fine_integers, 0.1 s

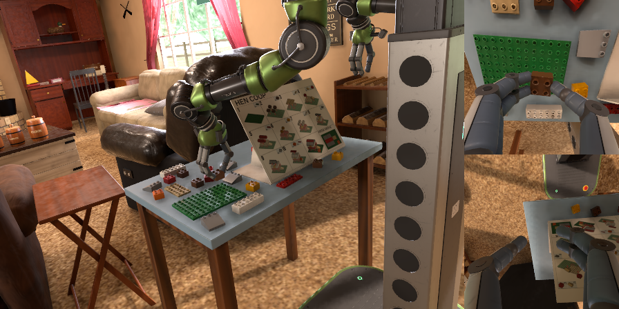R 218 -280 291, 0 0 -100, 0 100 0, 43, tips 0 -31 145, 12 29 147, -12 29 147. L 362 307 84, 2 2 -100, -9 -100 -2, 25, tips 0 20 144, 12 -21 147, -12 -21 146. Base. Camera -417 860 462, 74 -59 -33, -65 -75 -13
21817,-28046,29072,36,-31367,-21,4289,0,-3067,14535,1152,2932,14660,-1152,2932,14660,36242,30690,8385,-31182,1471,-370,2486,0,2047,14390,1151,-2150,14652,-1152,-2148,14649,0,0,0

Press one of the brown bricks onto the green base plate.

21846,-28019,29071,35,-31375,-20,4337,0,-3093,14539,1152,2964,14666,-1152,2965,14666,39164,34041,5832,-31041,1064,-60,1009,0,-761,13082,1151,642,13454,-1151,644,13452,-4,3,0
